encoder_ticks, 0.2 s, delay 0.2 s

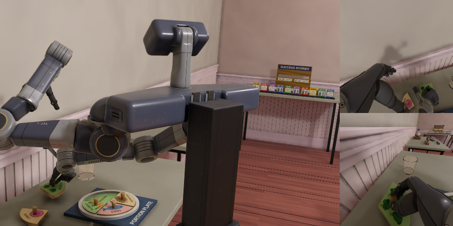R joints -26 60 -62 42 1 -82 141, 617 129 78, 50 29 -81, 51 -86 0, 10, tips 15 32 124, 24 57 126, 6 58 126, -10 41 57, -22 42 51. L joints 47 96 -44 102 65 -114 83, 495 231 434, 20 -26 -94, -80 -60 0, 96, tips 15 12 123, 21 -106 124, 4 -106 125, -13 -107 122, -28 -104 102. Torso joints 662. Base. Camera -729 762 716, 71 -67 -22, -68 -73 5
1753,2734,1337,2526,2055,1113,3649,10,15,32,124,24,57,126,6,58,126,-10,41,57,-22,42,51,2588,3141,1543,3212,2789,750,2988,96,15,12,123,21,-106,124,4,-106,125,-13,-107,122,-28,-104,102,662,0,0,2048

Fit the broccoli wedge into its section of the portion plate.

1762,2744,1345,2554,2057,1087,3632,0,17,45,120,23,51,124,6,52,123,-10,43,56,-21,41,52,2588,3141,1543,3212,2789,750,2988,96,15,12,123,21,-106,124,4,-106,125,-13,-107,122,-28,-104,102,662,0,0,2048
